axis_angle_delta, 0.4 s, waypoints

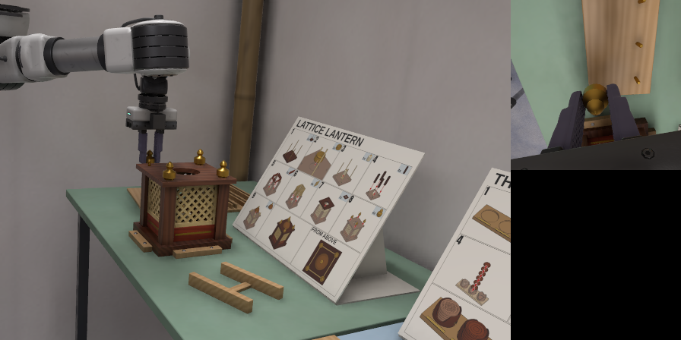R 587 82 133, 0 1 -100, 100 8 0, 25. Base. Camera 160 -1197 420, 48 85 -22, 88 -47 9

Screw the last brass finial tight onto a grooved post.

position: -1.7 -5.3 4.2; rotation: -0.01 0.00 1.00 37.9; gripper: 1.9
base: 0.0 0.0 0.0
